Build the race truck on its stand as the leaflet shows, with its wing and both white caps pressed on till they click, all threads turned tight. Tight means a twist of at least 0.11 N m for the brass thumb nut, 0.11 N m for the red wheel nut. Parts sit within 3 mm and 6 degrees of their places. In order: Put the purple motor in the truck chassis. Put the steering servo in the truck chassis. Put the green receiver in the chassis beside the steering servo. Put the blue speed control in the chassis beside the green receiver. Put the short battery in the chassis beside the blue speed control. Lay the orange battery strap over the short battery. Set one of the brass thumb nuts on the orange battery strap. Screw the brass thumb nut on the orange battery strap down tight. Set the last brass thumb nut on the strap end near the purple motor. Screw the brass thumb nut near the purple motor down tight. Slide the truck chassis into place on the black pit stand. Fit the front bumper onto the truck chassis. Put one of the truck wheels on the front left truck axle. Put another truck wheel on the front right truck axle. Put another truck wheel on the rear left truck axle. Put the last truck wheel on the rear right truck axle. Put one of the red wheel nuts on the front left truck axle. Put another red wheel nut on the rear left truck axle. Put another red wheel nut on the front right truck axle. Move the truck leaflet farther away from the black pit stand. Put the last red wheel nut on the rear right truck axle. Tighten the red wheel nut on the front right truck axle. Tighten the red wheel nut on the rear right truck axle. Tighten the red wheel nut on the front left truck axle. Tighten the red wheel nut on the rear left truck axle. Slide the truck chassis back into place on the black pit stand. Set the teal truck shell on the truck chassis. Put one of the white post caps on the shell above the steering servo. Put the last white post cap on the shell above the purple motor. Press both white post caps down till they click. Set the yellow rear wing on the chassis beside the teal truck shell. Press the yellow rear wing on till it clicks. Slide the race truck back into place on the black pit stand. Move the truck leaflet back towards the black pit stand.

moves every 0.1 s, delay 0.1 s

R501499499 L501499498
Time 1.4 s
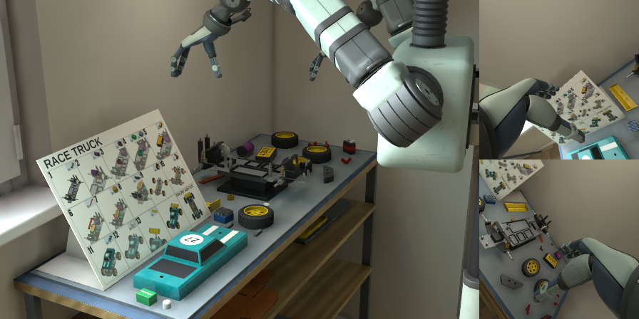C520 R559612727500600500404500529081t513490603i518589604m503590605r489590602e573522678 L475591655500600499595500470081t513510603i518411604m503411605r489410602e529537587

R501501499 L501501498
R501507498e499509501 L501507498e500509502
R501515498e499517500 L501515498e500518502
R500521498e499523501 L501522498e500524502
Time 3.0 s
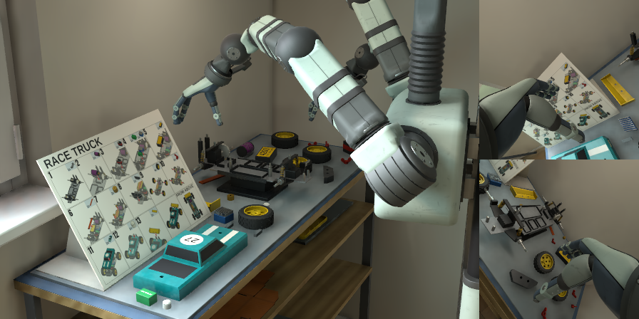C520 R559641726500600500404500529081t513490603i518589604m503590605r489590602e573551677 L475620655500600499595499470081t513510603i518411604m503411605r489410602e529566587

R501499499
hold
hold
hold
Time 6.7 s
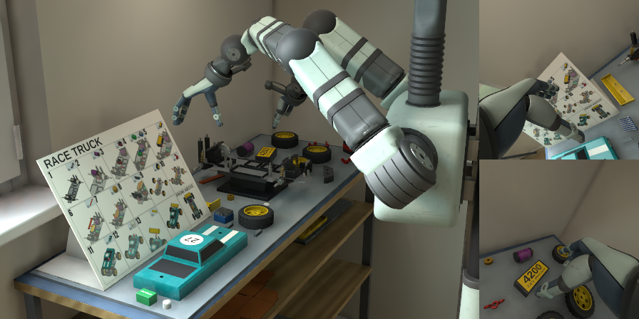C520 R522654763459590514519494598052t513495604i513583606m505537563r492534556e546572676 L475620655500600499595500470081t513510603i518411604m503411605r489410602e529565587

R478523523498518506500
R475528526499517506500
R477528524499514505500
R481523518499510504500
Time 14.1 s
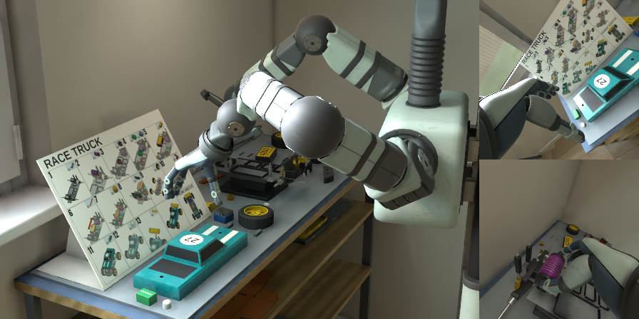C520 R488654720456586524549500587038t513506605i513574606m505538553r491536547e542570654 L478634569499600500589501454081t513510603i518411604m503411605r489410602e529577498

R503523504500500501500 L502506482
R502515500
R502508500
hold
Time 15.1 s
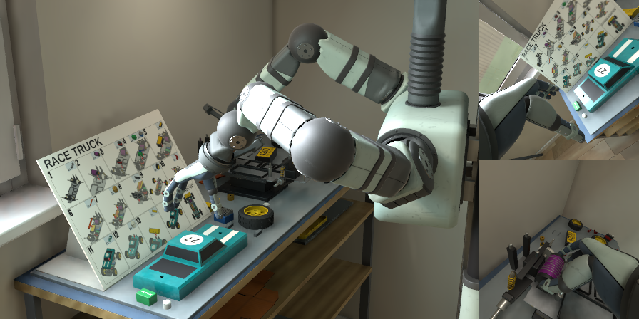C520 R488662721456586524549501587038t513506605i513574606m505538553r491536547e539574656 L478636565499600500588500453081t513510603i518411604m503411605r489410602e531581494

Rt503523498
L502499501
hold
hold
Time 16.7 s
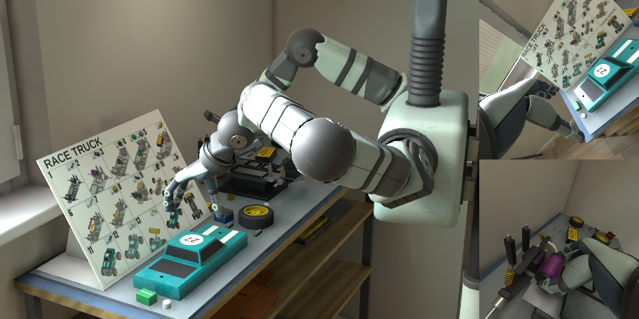C520 R489666721456587524549501587038t514506605i513574606m505538553r491536547e538577657 L479636565499600500588500453081t513510603i518411604m503411605r489410602e531581494

R501500501t501500500i500501500
Rt500499500
hold
Rt500499500i500501500
Rt500498500i500503500
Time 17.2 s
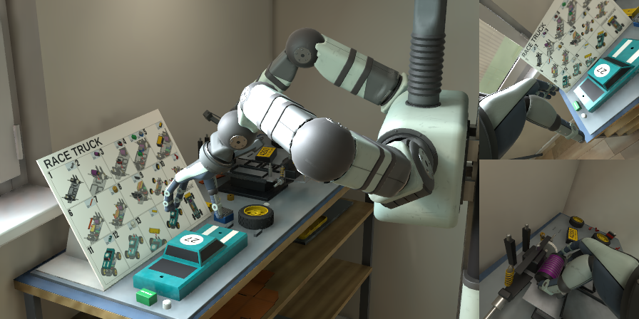C520 R489667721456587524549501587044t514501605i513579605m505538553r491536547e538577658 L479636565499600500588500453081t513510603i518411604m503411605r489410602e531581494

Rt500497500
Rm500499502r500499502
Rt499498500m500500505r500499504
Rm500500505r500499504
Rt499499500m500500505r500499505
Rm500500504r501499504
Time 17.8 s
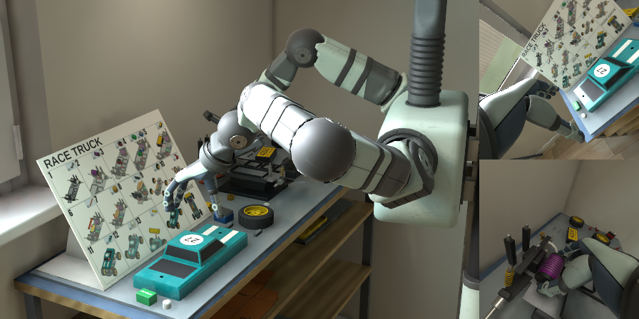C520 R489667721456587524549501587046t513499605i513579605m505537558r491534552e538577658 L479636565499600500588500453081t513510603i518411604m503411605r489410602e531581494

R503497500m500499504
R504494499r500500502
R508487496
R511480494
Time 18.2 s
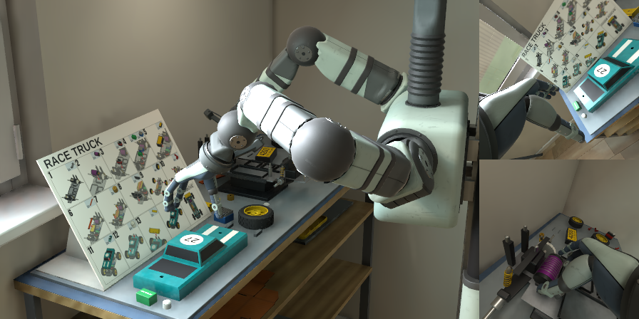C520 R490664720456587524549501587046t513499605i513579605m505536562r492534555e539575657 L478636565499600500588500453081t513510603i518411604m503411605r489410602e531581494

R513476494
R512478494
R508486496
hold
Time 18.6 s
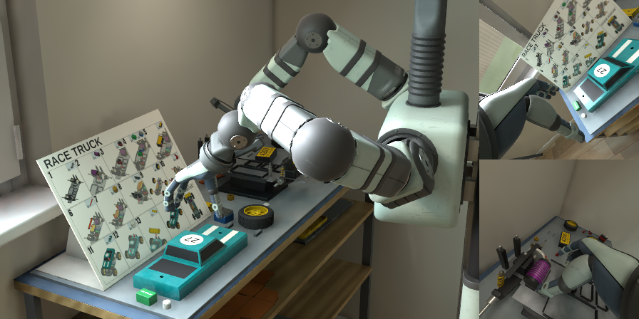C520 R494656718456587524549501587046t513499605i513579605m505536562r491534555e544567654 L479636565499600500588501453081t513510603i518411604m503411605r489410602e531581494

hold
hold
hold
hold
R512496508500497499500t500503500i500497500
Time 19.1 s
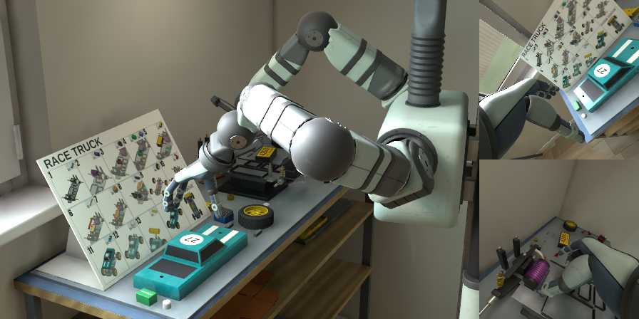C520 R494656718456587524549501587046t513499605i513579605m505536562r491534555e544567654 L478636565499600500588500453081t513510603i518411604m503411605r489410602e531581494

R523493517500495497500t500504500i500495500
R535489526500492496500t500504500
R541489530499490495500t500504500i500496500
R544490532499488494500t500501500i500498500
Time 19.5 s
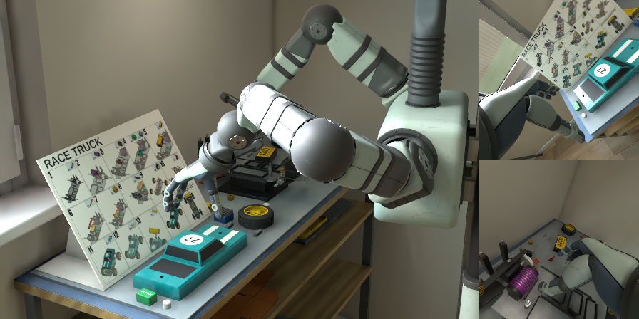C520 R504653725458589520541499591040t513503605i513575605m505536562r491534555e551560660 L478636565499600500588500453081t513510603i518411604m503411605r489410602e531581494

R544491532500487493500t500508500i500491500m500500499r500500499
R544493532500486492500t500501500i500499500m500501500r501500500e524487523 L501499500
R544495532500485491500t500504500i500496500
R545496533500484491500t500498500i500504500m500500501
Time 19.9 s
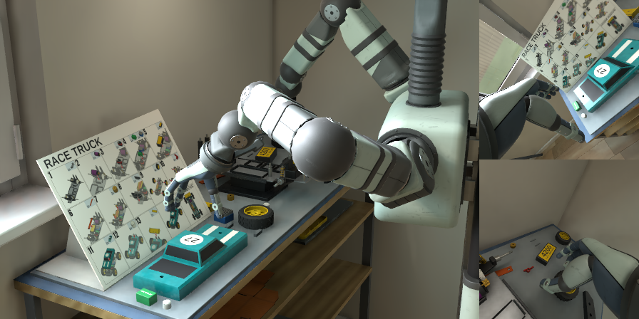C520 R522649739465593513523496597033t513507605i513570606m505537562r492534555e562554670 L479636565499600500588500453081t513510603i518411604m503411605r489410602e531581494

R545497533500484491500r499500500
R544499532500483491500r499500500
R543501531500483490500
R542502531500483490500
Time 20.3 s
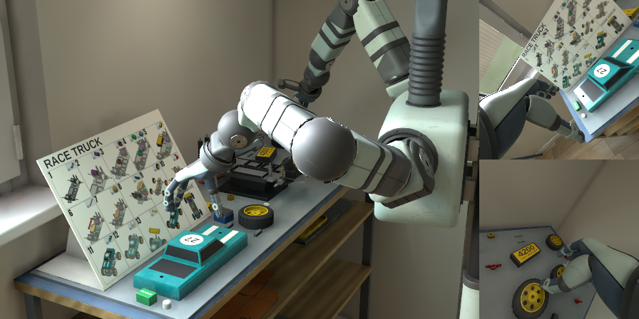C520 R540649752475597506499494600036t513506605i513572606m505537563r491534555e575552683 L479636565499600500588500453081t513510603i518411604m503411605r489410602e531581494

R541503530500483490500
R541506530500483491500
R542509530500484491500e511515525
R542513530500486492500e508519526
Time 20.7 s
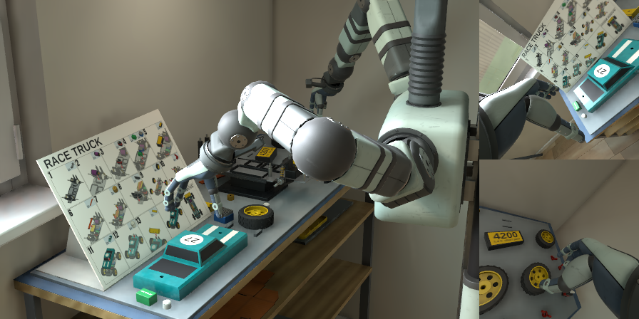C520 R557651765487599501475496597036t513506605i513573606m505536563r491534555e584556694 L479636565499600500588500453081t513510603i518411604m503411605r489410602e531581494

R542517529500487493500e513522529
R540522528500490495500
R538525527501492496500
R532523522501495497500
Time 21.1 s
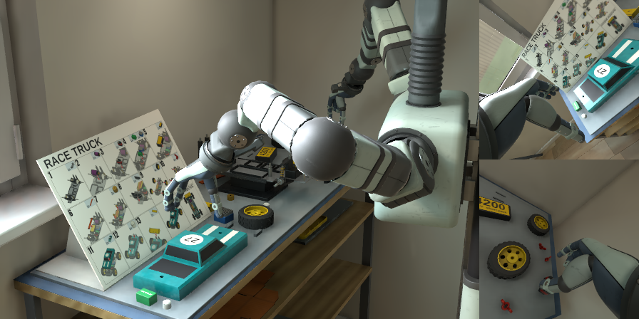C520 R574659778496600500458499591036t513506605i513573606m505536563r491534555e591566706 L479636565499600500588500453081t513510603i518411604m503411605r489410602e531581494

R525518516500496498500
R514509508
hold
hold
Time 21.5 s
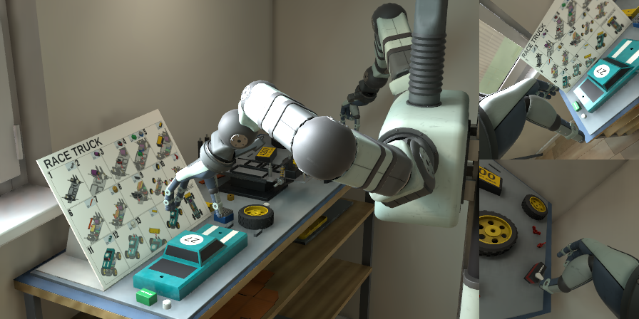C520 R583665784498600499454500589036t513506605i513573606m505536563r491534555e595572711 L479636565499600500588500453081t513510603i518411604m503411605r489410602e531581494

R500498499
hold
R501502499
R500511498501500499500
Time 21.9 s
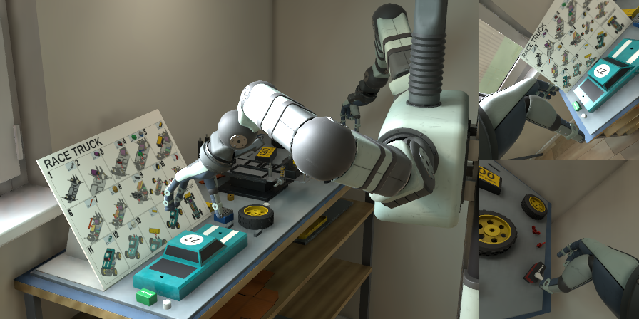C520 R582665784498600500454500589036t513506605i513573606m505536563r491534555e595572711 L479636565499600500588500453081t513510603i518411604m503411605r489410602e531581494

R500521498
R500523498
R500521499
R500517499
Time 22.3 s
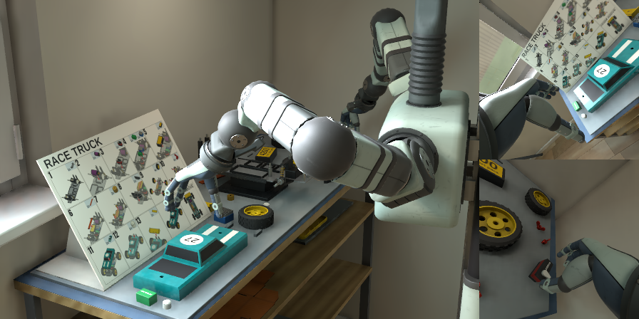C520 R582673784499600500454499589036t513506605i513573606m505536563r491534555e595577714 L479636565499600500588500453081t513510603i518411604m503411605r489410602e531581494

R501514499
R501508498
hold
R500499499
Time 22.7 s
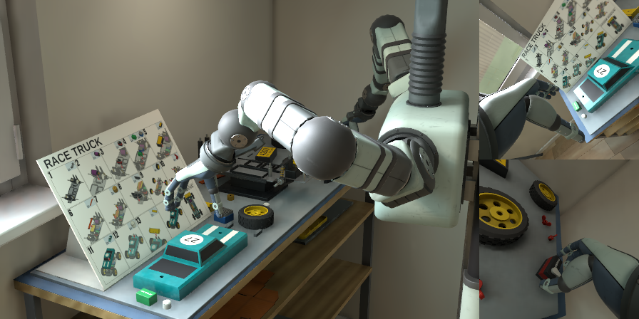C520 R582678784499600500454499589036t513506605i513573606m505536563r491534555e595580716 L479636565499600500588500453081t513510603i518411604m503411605r489410602e531581494

hold
Rt500501500i500499500
Rt500504500i500496500
hold
Rt500504500i500496500
Rt500504500i500496500
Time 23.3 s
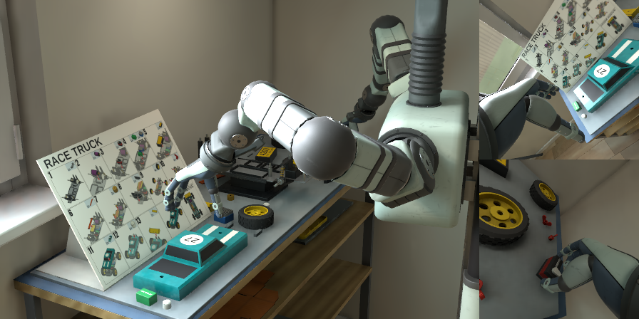C520 R582678784499600500454499589031t513509605i513569606m505536563r491534555e595580716 L479636565499600500588500453081t513510603i518411604m503411605r489410602e531581494

Ri500495500
Rt500504500i500495500
Rt500504500i500495500
Rt500504500i500495500
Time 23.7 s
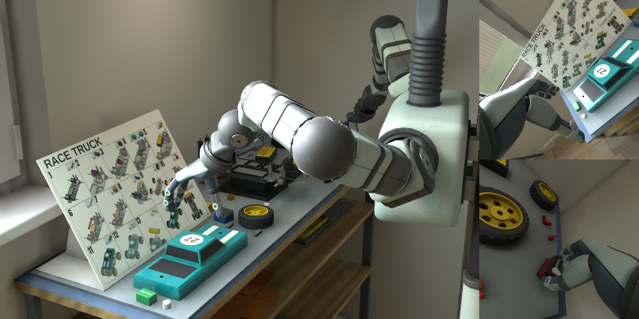C520 R582678784499600500454499589024t513513605i513563606m505536563r491534555e595580716 L479636565499600500588500453081t513510603i518411604m503411605r489410602e531581494

Rt500504499i500495499m500500499
Rt500513498i501487497m500500498r500500498
Rt501521495i502480494m500500497
Rt501522495i502480494m500500497r500500497
R501496499t502523494i503479494m500500497
R501492499m500500497r500500498
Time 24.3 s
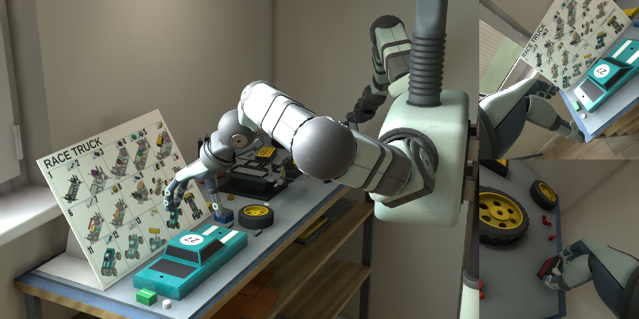C520 R582678784499600500454499589022t513515604i512561605m505536559r491534553e595580716 L479636565499600500588500453081t513510603i518411604m503411605r489410602e531581494

R500483499r500500498
R501476499m500500497r500500498
R501472498
R501474499m500500498r500501498
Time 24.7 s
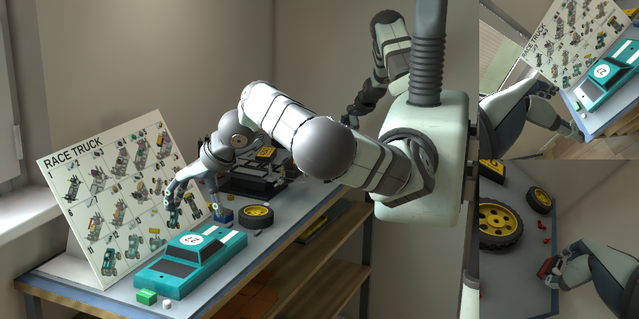C520 R582670784499600501454499589022t513515604i513562605m505537555r491534550e594574713 L479636565499600500588500453081t513510603i518411604m503411605r489410602e531581494

R500483499
Rt502522495m500501498r500501498
R501499499
hold
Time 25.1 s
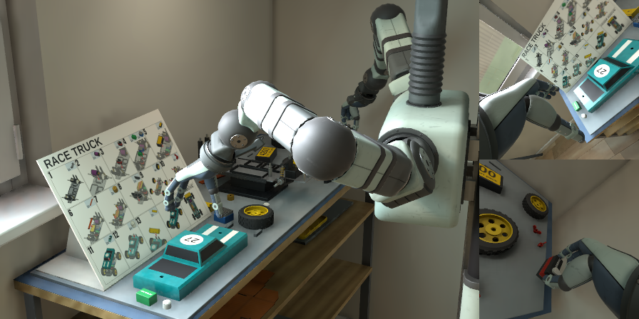C520 R582666784499600500454499589022t513515604i513561605m505537553r491535548e594572711 L479636565499600500588500453081t513510603i518411604m503411605r489410602e531581494

Rr500501499
hold
R500498498
hold
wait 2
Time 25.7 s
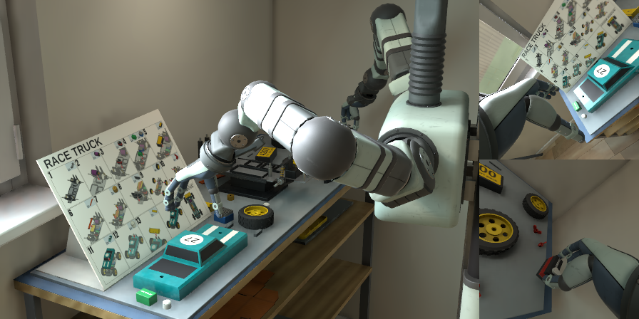C520 R582666783499600500454499589022t513515604i513561605m505538553r491536547e594572711 L479636565499600500588500453081t513510603i518411604m503411605r489410602e531581494

R490491496500501500500
R478482493500503500500
R466473489500505500500
R460469485500507500500
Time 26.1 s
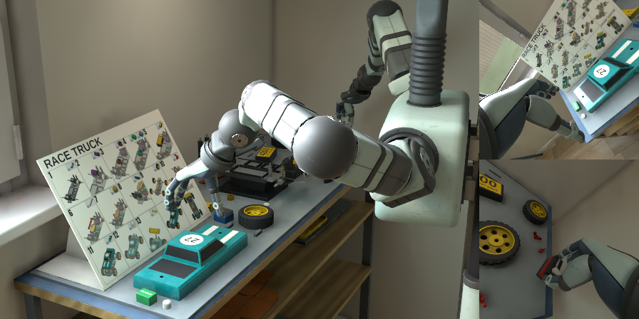C520 R576662782499600500456500590022t513515604i513561605m505538553r491536547e591569709 L479636565499600500588500453081t513510603i518411604m503411605r489410602e531581494

R457470482500508500500
R456472478500510500500
R457477473500512500500
R457481468500514500500
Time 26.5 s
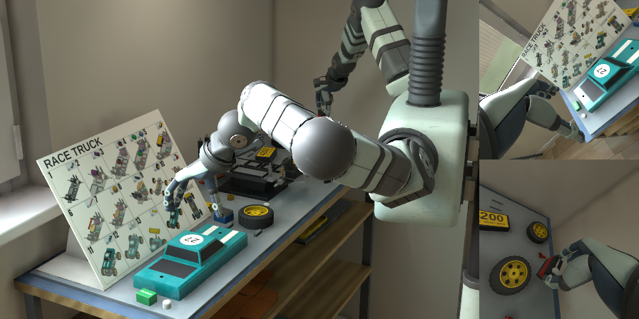C520 R556649772499600500470500596022t513515604i513561605m505538553r491536547e576559693 L479636565499600500588500453081t513510603i518411604m503411605r489410602e531581494

R459487463500516499500
R461491460500517499500
R463494458500518500500
R465496457500519500500
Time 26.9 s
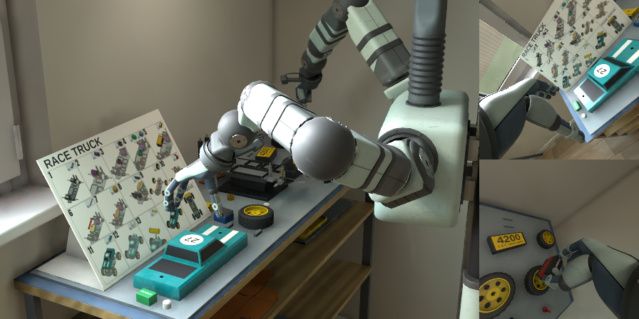C520 R539645756501600500494500600022t513515604i513561605m505538553r491536547e563556677 L479636565499600500588500453081t513510603i518411604m503411605r489410602e531581494

R467498456500520500500
R470499456500520500500
R472501455500520501500
R476503454500519501500
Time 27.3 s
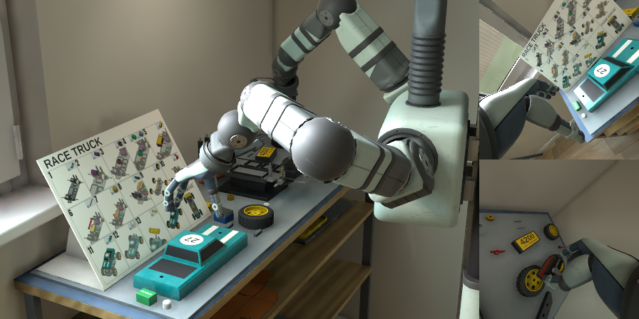C520 R526645737501600500523500597022t513515604i513561605m505538553r491536547e554557662 L479636565499600500588500453081t513510603i518411604m503411605r489410602e531581494

R483506451499518500500
R490509449499517500500
R502514451499513500500e498500481
R512518456500509500500e503497490
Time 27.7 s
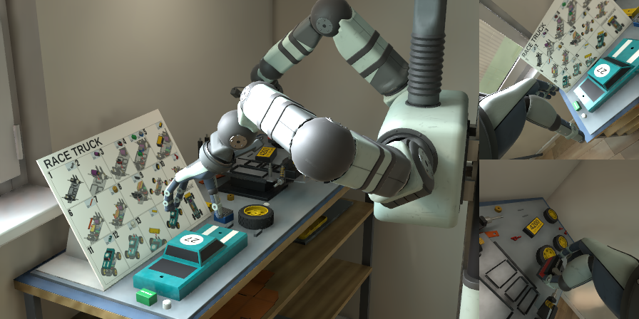C520 R522650716501600500545500589022t513515604i513561605m505538553r491536547e551559651 L478636565499600500588500453081t513510603i518411604m503411605r489410602e531581494

R512523470500505500500
R507526487
R503525497
R501518500
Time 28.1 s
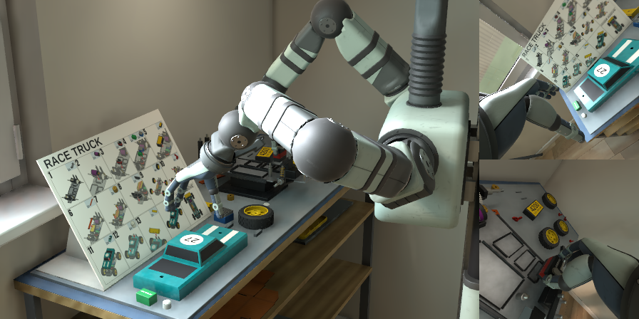C520 R525659708501600500549500587022t513515604i513561605m505538553r491536547e550560652 L479636565499600500588501453081t513510603i518411604m503411605r489410602e531581494

R501509500
hold
hold
hold
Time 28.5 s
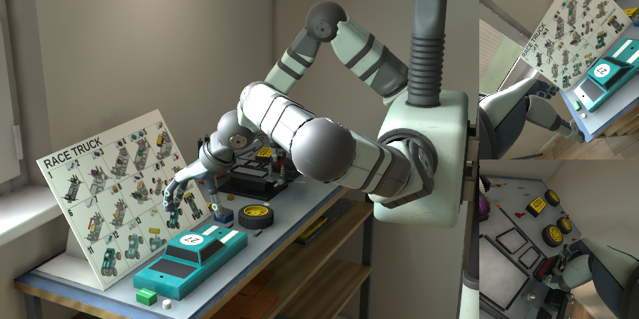C520 R525662708501600500549500587022t513515604i513561605m505538553r491536547e549562652 L479636565499600500588501453081t513510603i518411604m503411605r489410602e531581494

hold
R501500501t503522494
R501500502
R502501503
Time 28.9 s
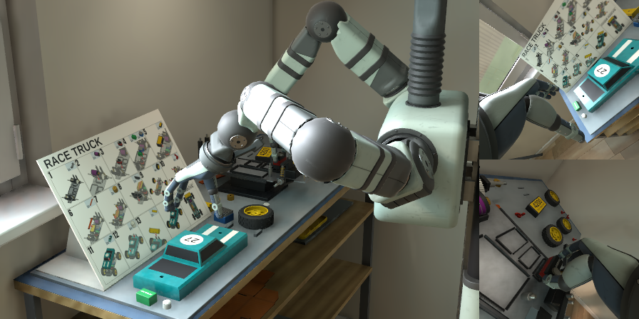C520 R525662708501600499549500587022t513515604i513561605m505538553r491536547e549562652 L479636565499600500588500453081t513510603i518411604m503411605r489410602e531581494

hold
hold
R501499500
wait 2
R501500500500500499500
